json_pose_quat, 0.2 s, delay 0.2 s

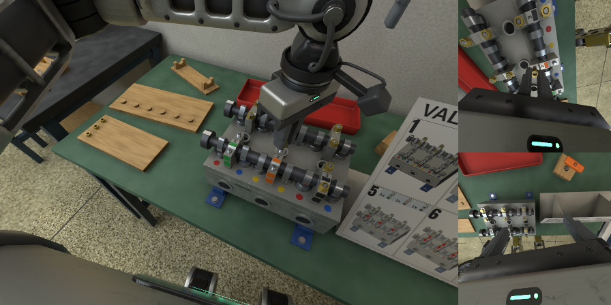R 468 -178 359, 0 0 -100, 0 -100 0, 110. L 366 -18 191, 0 0 -100, -75 66 0, 12. Base. Head 14 53. Camera 111 18 471, 58 15 -80, 25 -97 0
{"right": {"position": [0.468, -0.178, 0.359], "rotation": [0.000, -1.000, 0.000, 0.000], "gripper": 0.110}, "left": {"position": [0.366, -0.018, 0.191], "rotation": [0.001, -0.410, 0.912, -0.001], "gripper": 0.012}, "base": [0.000, 0.000, 0.000], "head": [0.252, 0.931]}

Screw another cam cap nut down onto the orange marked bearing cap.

{"left": {"position": [0.366, -0.018, 0.182], "gripper": 0.000}}
